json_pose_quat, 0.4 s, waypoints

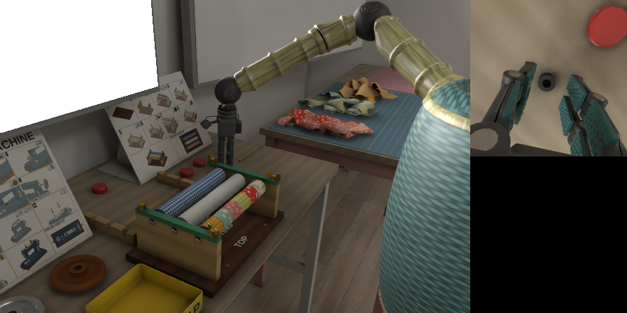R 795 -211 794, 0 0 -100, 61 -79 0, 42. Base. Camera 19 851 1394, 52 -75 -41, -81 -59 4
{"arm": {"position": [0.795, -0.211, 0.794], "rotation": [0.001, -0.947, -0.320, -0.002], "gripper": 0.042}, "base": [0.000, 0.000, 0.000]}

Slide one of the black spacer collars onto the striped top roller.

{"arm": {"position": [0.790, -0.213, 0.763], "rotation": [0.001, -0.949, -0.315, -0.001]}}
